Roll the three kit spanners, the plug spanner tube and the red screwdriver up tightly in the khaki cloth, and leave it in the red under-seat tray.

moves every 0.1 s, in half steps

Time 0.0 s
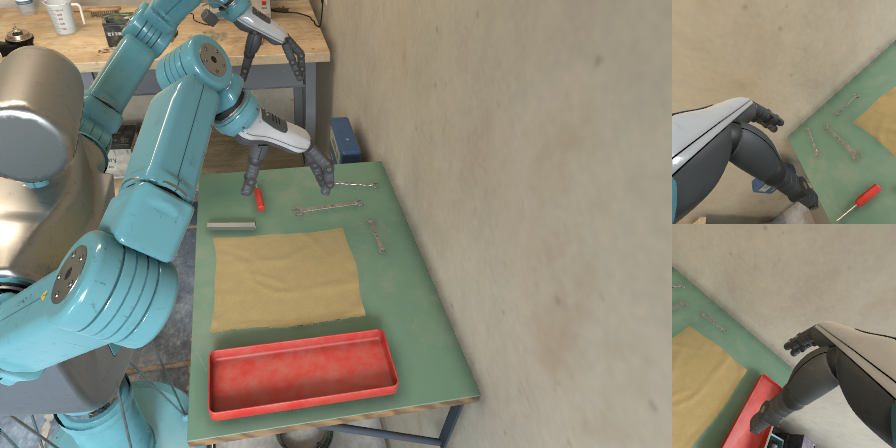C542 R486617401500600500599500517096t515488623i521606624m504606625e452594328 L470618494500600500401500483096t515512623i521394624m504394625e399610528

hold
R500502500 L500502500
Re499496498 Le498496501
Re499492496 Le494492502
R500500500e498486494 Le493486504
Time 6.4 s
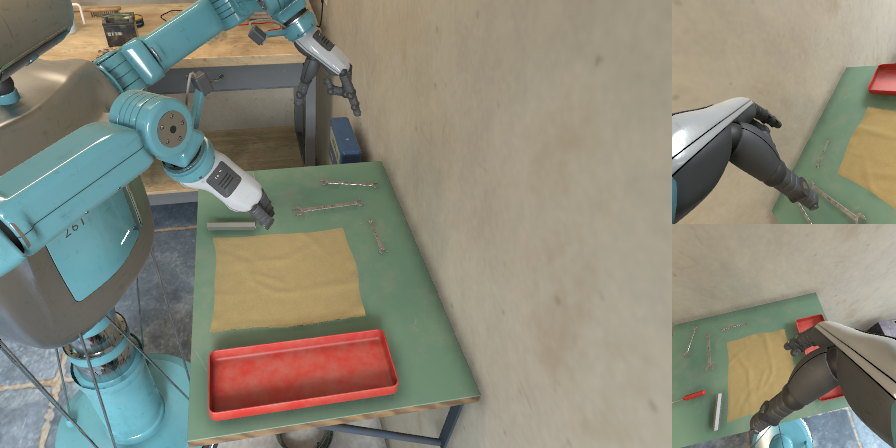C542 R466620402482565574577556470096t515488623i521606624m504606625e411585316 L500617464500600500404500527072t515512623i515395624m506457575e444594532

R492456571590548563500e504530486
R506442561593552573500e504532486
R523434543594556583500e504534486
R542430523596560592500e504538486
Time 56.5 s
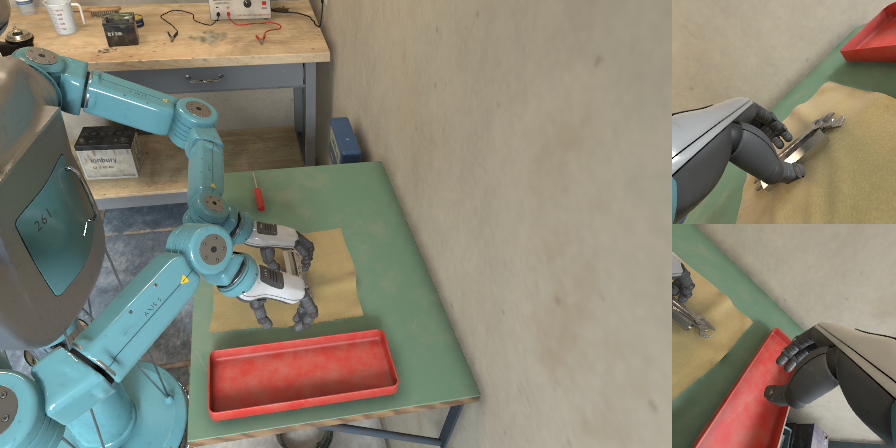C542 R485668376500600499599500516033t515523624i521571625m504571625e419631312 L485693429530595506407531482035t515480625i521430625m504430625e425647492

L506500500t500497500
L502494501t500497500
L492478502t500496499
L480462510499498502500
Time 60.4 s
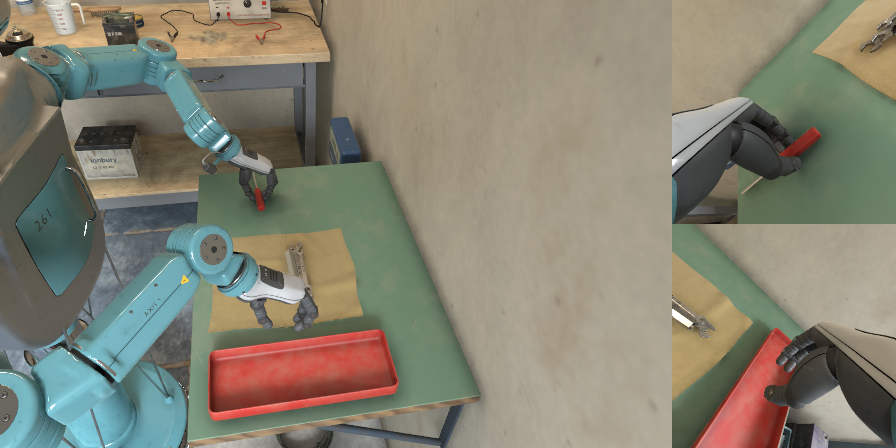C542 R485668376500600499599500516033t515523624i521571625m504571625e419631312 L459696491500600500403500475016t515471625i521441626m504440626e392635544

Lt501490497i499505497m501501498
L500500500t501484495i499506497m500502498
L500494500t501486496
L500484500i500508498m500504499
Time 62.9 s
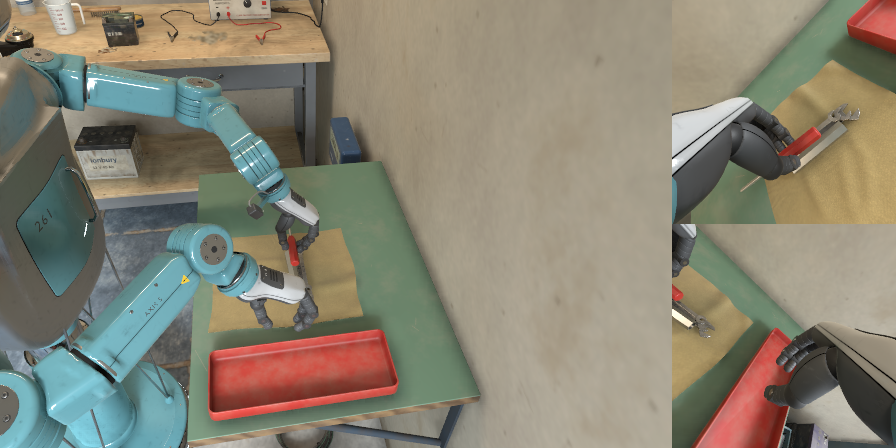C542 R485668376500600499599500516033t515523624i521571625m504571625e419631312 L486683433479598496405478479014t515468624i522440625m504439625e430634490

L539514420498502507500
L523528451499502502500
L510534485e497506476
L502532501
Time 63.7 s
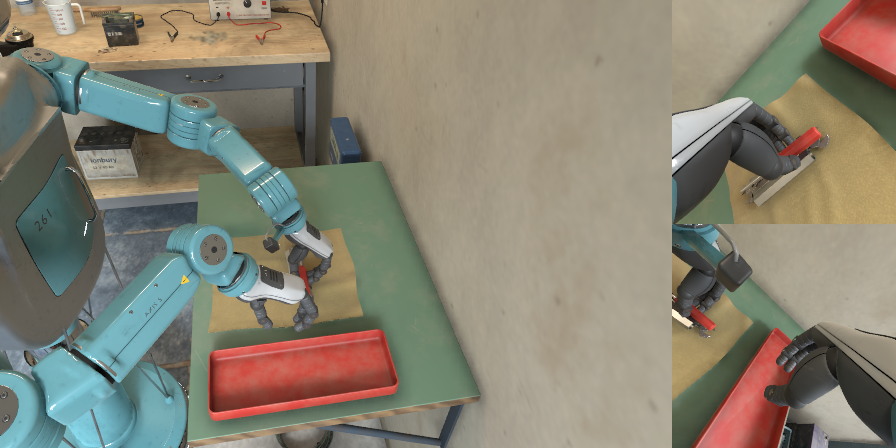C542 R485668376500600499599500516033t515523624i521571625m504571625e419631312 L491692421475597495405475481014t515468624i522440625m504439625e431635474

hold
Lt501494499i499504499m500502499
L500502500t500499500i500501500m500501500
Lt500501500i500499500m500499500
Lt500501500i500498500m500498500
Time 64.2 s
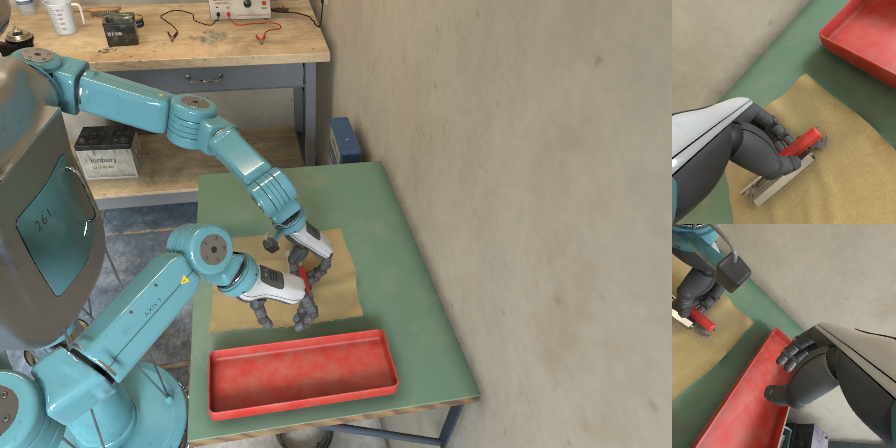C542 R485668376500600499599500516033t515523624i521571625m504571625e419631312 L491692421475597495405475481016t515470624i521439626m504439626e430635475

Lt500502500i500498500m500497500
L502498499t500502500i500497500m500497500
L502492499t500507500i500491500m500492500
L501484502t500506500
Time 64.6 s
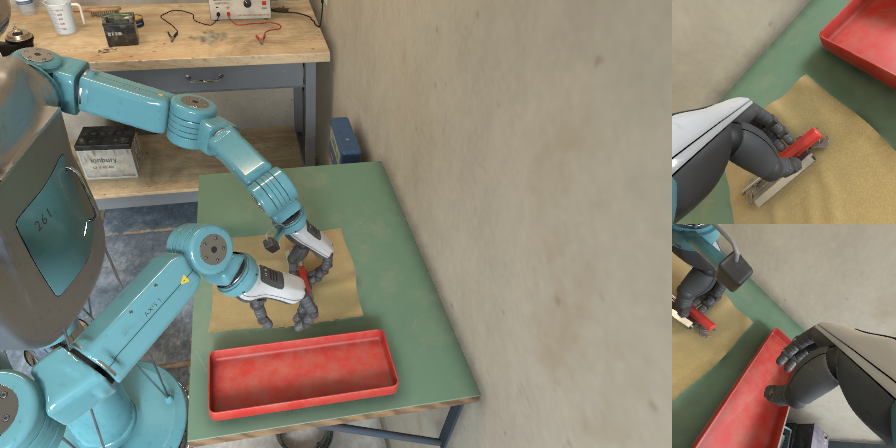C542 R485668376500600499599500516033t515523624i521571625m504571625e419631312 L491691421475597495405475481024t515473624i521435626m504434625e431635474

R503502503 L501472504
R510506512 L504462513499500498500
R536522537 L518470547502502491500
R565536564 L530488581504502484500
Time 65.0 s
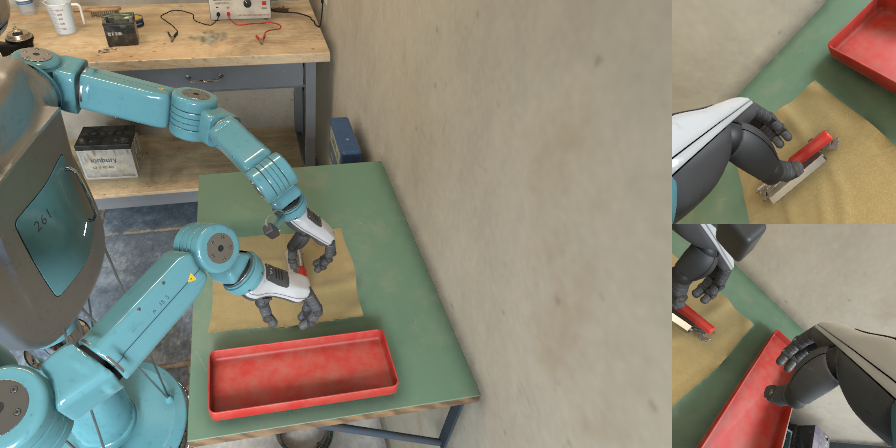C542 R488670379500600500599500516033t515523624i521571625m504571625e422632316 L492685426478598496404478481033t515477624i521429626m504429625e431632479

R581546582 L539500601503502482500
R584548586 L540504607503502480500e490502584
R581546582 L539504603503502480500e486500579
R575544578501500498500 L537506595503504482500e485502567
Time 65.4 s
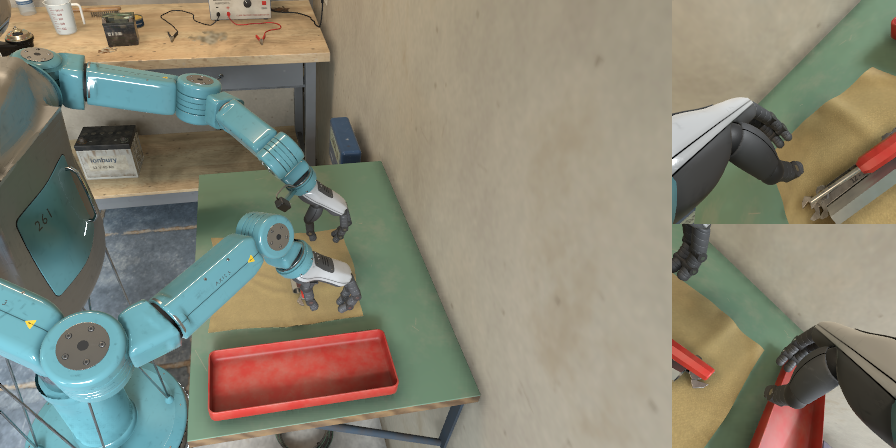C542 R505680396499600499599501516033t515523624i521571625m504571625e432636339 L501685448492600498402492482033t515477624i521429626m504429625e429633497

R562536561 L529506577502502487500
R544524543 L520504554503502489500
R523512522 L510500526
L502500508
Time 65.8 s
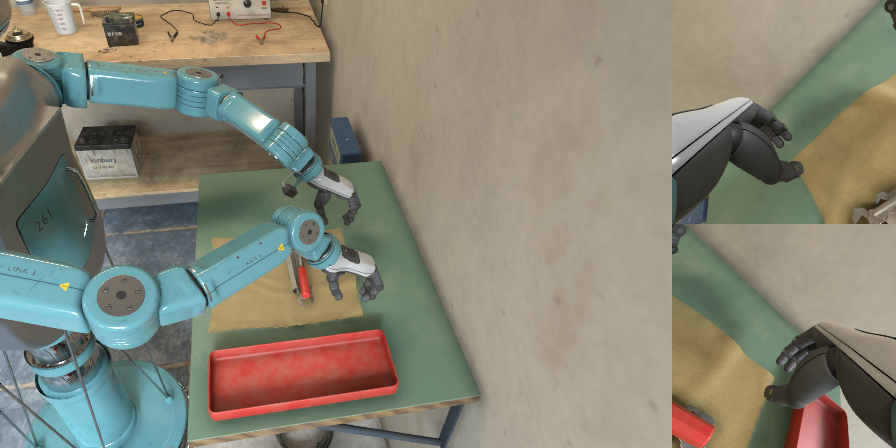C542 R515686406499600500599501516033t515523624i521571625m504571625e435636355 L506686460500600500401500484033t515477624i521429626m504429625e427634505

hold
hold
R498518499 L494518500
R496536499 L489536499
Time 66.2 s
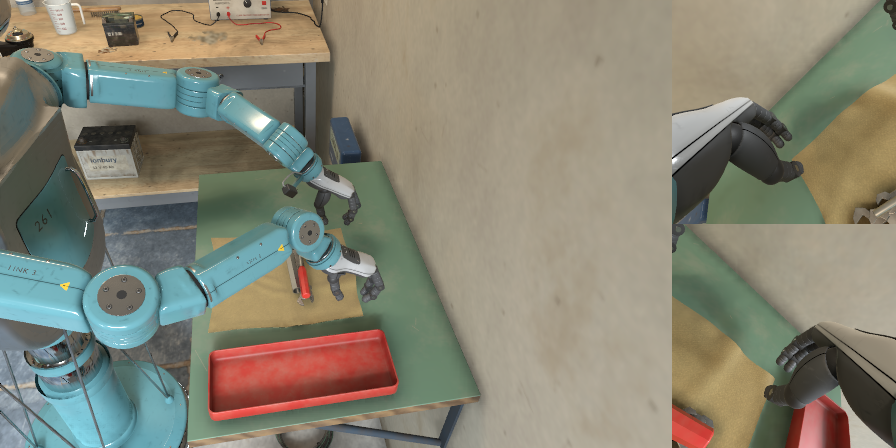C542 R515687406500600500599500516033t515523624i521571625m504571625e434636355 L506687460500600500401500484033t515477624i521429626m504429625e426634505

R496542499 L491542498
R498534501 L495536497
R500528500 L498528499
R500520500 L500520500
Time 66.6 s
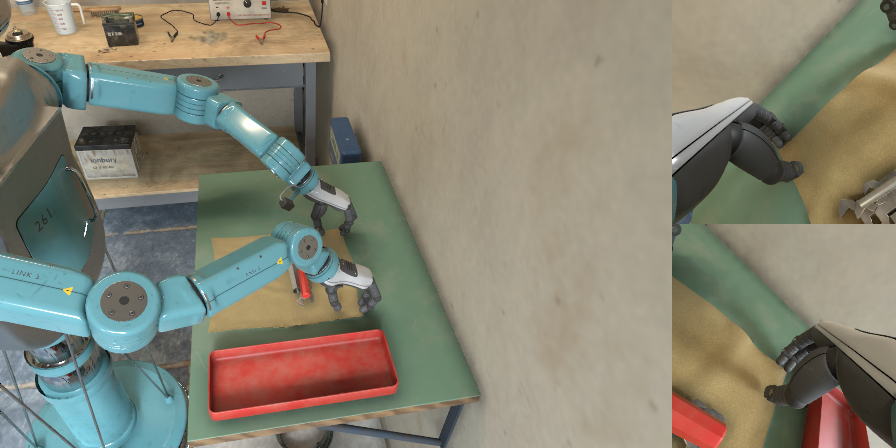C542 R514695406500600500599500516033t515523624i521571625m504571625e433640356 L505695460500600500401500484033t515477624i521429626m504429625e425638504

L500510500
hold
R500506500
hold
Rt500503500i500497500m500498500 Lt500497500i500504500m500503500
R498506499t500505500i500495500m500495500 L498506501t500495500i500506500m500505500
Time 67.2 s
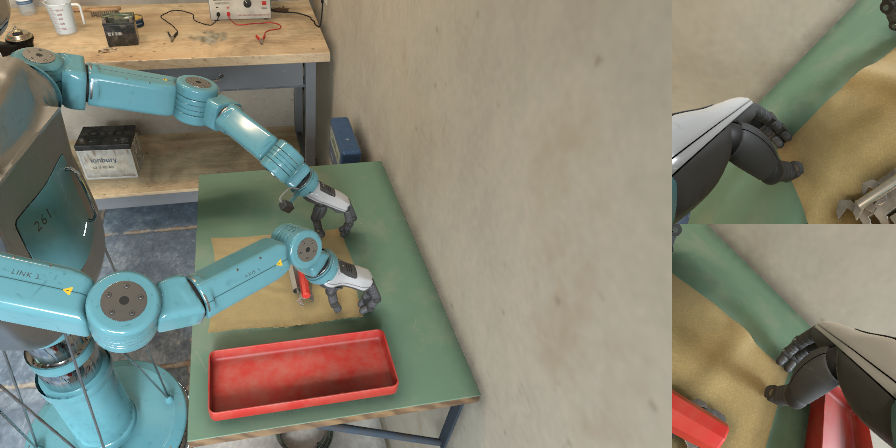C542 R514695406500600500599500516033t515523624i521570625m504571625e433641357 L505696460501600500401501484033t515477624i521429626m504430625e425639504

R493506498i500495500 L494506500t500495500i500506500m500505500
R493506498t500505500i500495500m500495500 L492506500t500495500i500507500m500505500
R493506498t500504500i500495500m500495500 L494506500t500496500i500507500m500505500
R495506497t500504500i500495500m500495500 L494506500t500496500i500507500m500505500
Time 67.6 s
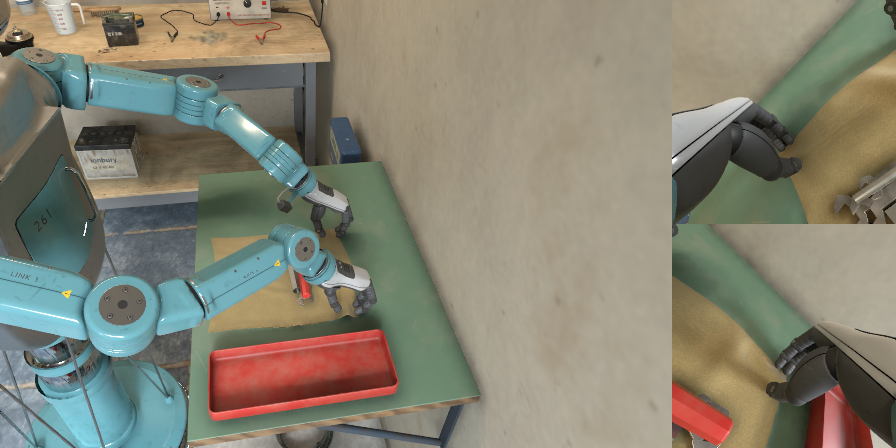C542 R513695406500600500599500516021t515528624i521564625m504564625e433641355 L504696459501600500401501484020t515471624i521436626m504436625e425639505

R493506498t500504500i500495500m500495500 L491506498t500496500i500507499m500505500
R493506498t500504500i500495500m500495500 L491506498t500496500i500508499m500505500
R493506498t500504500i500494500m500495500 L492506500t500495500i500507500m500505500
R493506498t500504500i500494500m500495500 L494506500t500496500i500505500m500505500
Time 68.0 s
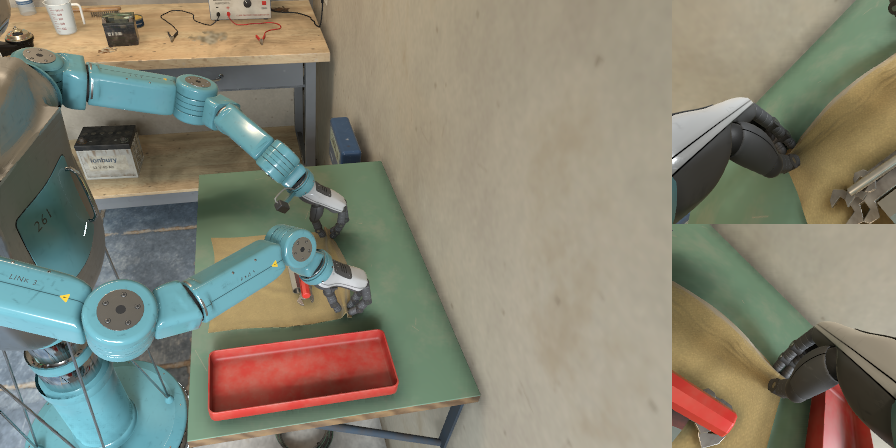C542 R512695406500600500599500516010t515533624i521558626m504558625e433642353 L502696459501600500401501484008t515466624i521445626m504442625e425639506

R493506498t500504500i500494499m500495500 L494506500t500495500i500506499m500505500
R493506498t500504500i500494499m500496500 L491506498t500495500i500507499m500505500
R493506498t500503500i500494499m500496500 L492506500t500495500m500505500
Rt500503500m500496500e500496494 Lt500495500m500505500
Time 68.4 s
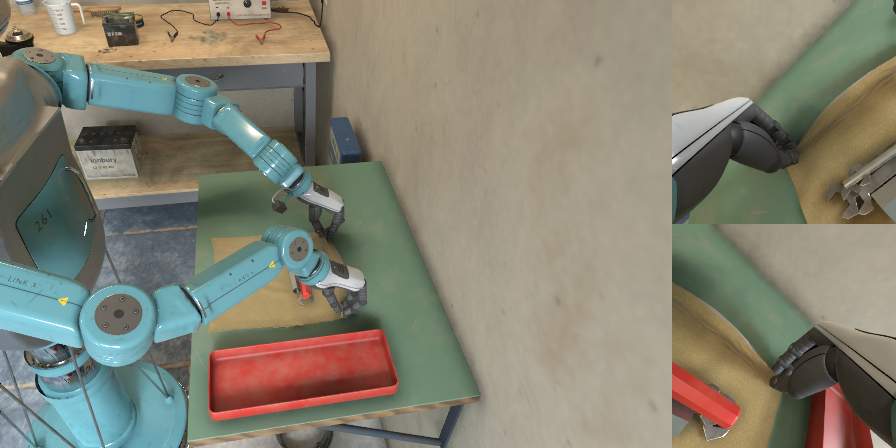C542 R510695406501600500599499516000t515538624i521552626m504553625e432642352 L501696459501600500401501484000t515462625i522449626m504448626e424640507

Rt500504500i500495499m500495500 Lt500493500i499502500m500505500
Rt500505500i500495499m500495500 L498506501t500494498i499505498m500502499
R499504498t500503499i499497499m500499499 L498506501t500489496i499509497m500504498
R495496497t501508498i499494498m500497499 L496496501t501488496i499510497
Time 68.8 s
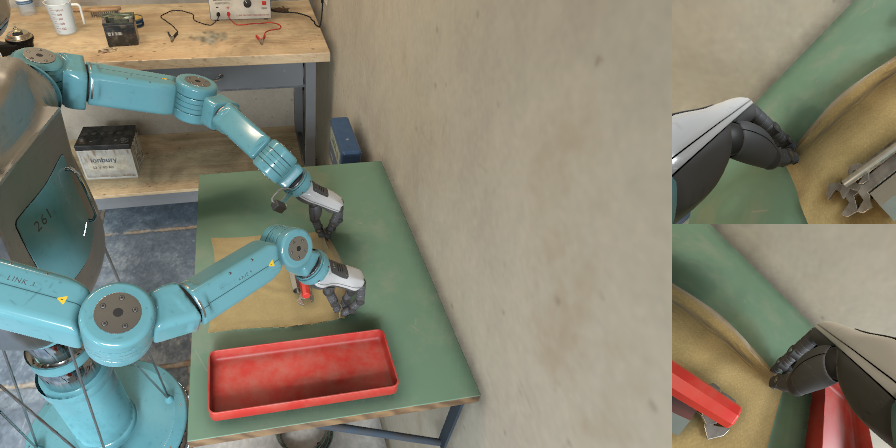C542 R510695406501600500599499516000t515537625i522551626m504551626e433641352 L501695459501600500401501484000t515462626i522449626m504450626e424639507

R493486496t501512496i499492497m500495498 L492484500
R493476498 L492474500m501504498e501482510
R493474498 L493474498
R496484499 L496484499
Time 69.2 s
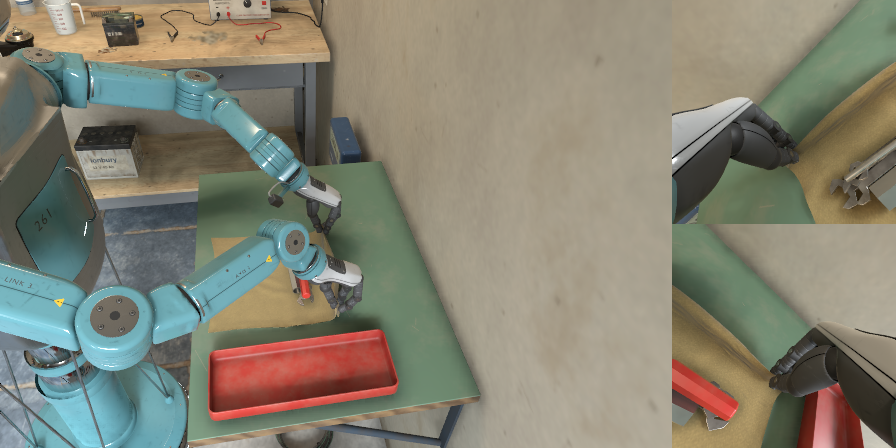C542 R509691405500600500599500516000t515537625i522549625m504549626e433640349 L499691459500600500401500484000t515461625i522449626m504450626e424637508

R499494498
hold
hold
R487490498501498496500 L489490499501500496500
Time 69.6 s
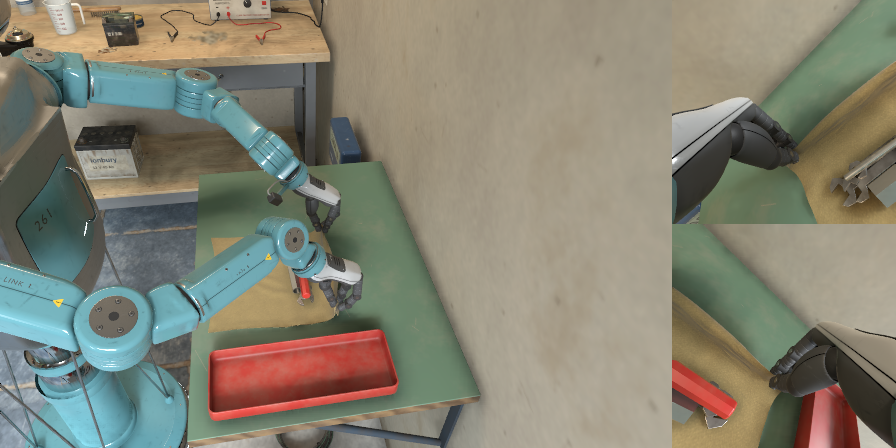C542 R509690405500600500599500516000t515537625i522549625m504549626e433639349 L499691459500600500401500484000t515461625i522449626m504450626e424637509

R474482495501498489500 L478482496501500489500
R465480494502500487500 L469478495502500487500
R460484493504502486500 L465482494502500487500
R458488494502500487500 L460488493502500487500
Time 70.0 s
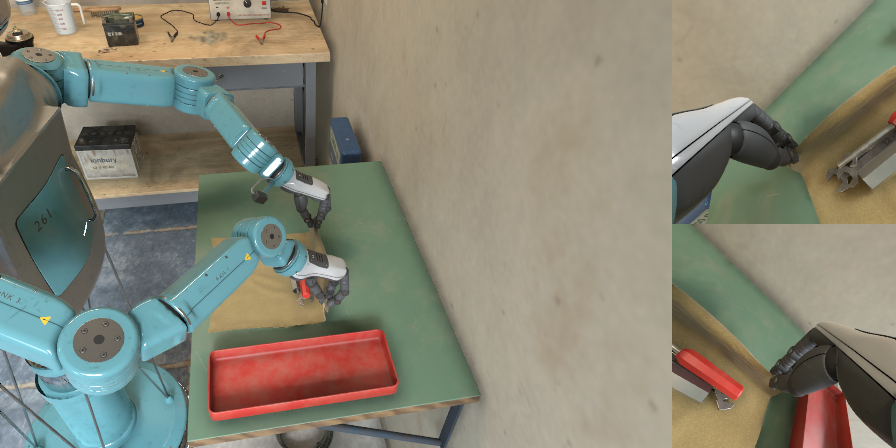C542 R502686404509600502598491516000t515537625i522549625m504549626e430641340 L494686458509600501402509484000t515461625i522449626m504450626e422637513

R456494492502500487500 L457496494502500487500
R456502492503500489500 L457502494502500487500
R458510494502500491500e482512468 L458510494501500489500e489510514
R461520495500500494500e485512477 L462520492502500493500
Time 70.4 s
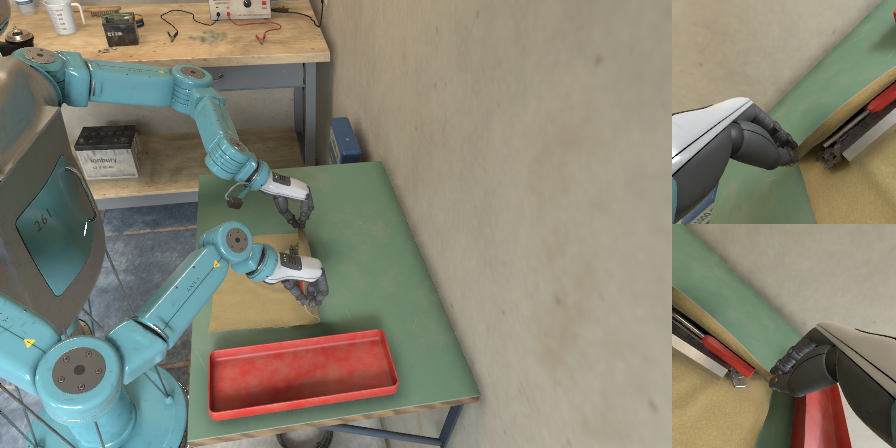C542 R493686403518598503597482516000t515537625i522549625m504549626e426644332 L485686456519598503403519484000t515461625i522449626m504450626e419639517

R466526498501500496500 L467526493
R472530498 L472528492
R479528500 L479528494500500500500
R488518502 L488518495
